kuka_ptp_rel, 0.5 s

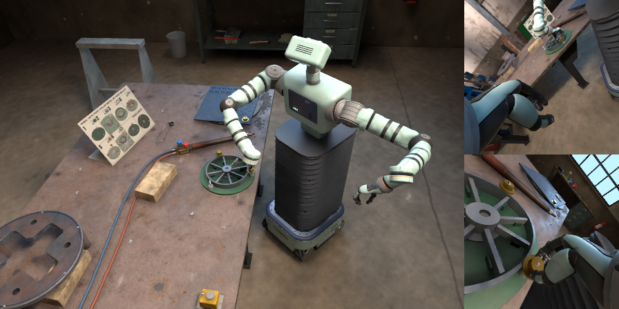R joints 89 24 -97 85 145 -117 -108, 387 -70 59, 0 0 -100, -72 -69 0, 19, tips 11 23 104, 20 56 105, 4 54 105. L joints -33 74 51 102 145 -99 -26, 299 520 242, 0 0 -100, -64 77 0, 19, tips 13 -24 104, 18 -56 106, 3 -55 105. Torso joints 230. Base. Camera 1231 957 1361, -43 -61 -67, -78 63 -7

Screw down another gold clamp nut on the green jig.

R: PTP_REL {A1 -5.62, A2 12.33, A3 4.55, A4 2.68, A5 1.73, A6 27.46, A7 24.23}
R: GRIP(4.3)
R: SET_thumb({thumb_x 1.6, thumb_y 4.7, thumb_z -3.3})
R: SET_index({index_x -0.7, index_y -2.1, index_z -1.7})
R: SET_middle({middle_x -0.3, middle_y -2.0, middle_z -0.7})
L: PTP_REL {A1 -0.15, A2 -0.17, A3 0.27, A4 -0.01, A5 0.14, A6 -0.19, A7 -0.06}
L: GRIP(19.1)
